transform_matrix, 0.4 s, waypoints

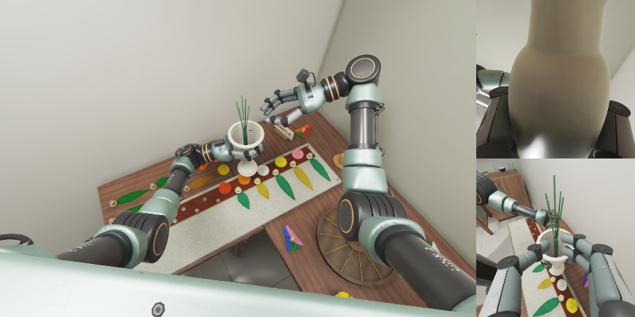R 568 -23 373, -13 86 -50, 99 15 2, 17, tips 0 -18 145, 12 16 146, -12 16 146. L 568 -3 260, 25 -94 25, 97 25 -3, 46, tips 0 35 144, 12 -25 145, -12 -31 145. Base. Camera 125 9 823, 54 6 -84, 12 -99 0
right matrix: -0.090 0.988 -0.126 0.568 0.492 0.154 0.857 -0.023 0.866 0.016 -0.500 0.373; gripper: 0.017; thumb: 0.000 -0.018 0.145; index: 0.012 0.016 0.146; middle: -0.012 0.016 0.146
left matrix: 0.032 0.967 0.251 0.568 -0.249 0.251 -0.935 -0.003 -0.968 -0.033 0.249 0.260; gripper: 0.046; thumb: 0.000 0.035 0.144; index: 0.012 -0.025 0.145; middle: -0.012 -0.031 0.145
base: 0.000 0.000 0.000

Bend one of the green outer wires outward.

right matrix: 0.020 0.998 0.059 0.597 0.479 -0.061 0.876 -0.023 0.878 0.011 -0.479 0.429; gripper: 0.014; thumb: 0.000 -0.017 0.146; index: 0.012 0.015 0.147; middle: -0.012 0.016 0.147
left matrix: 0.049 0.902 0.428 0.616 -0.332 0.419 -0.845 -0.014 -0.942 -0.101 0.321 0.278; gripper: 0.031; thumb: 0.000 0.009 0.138; index: 0.012 -0.013 0.144; middle: -0.012 -0.007 0.139
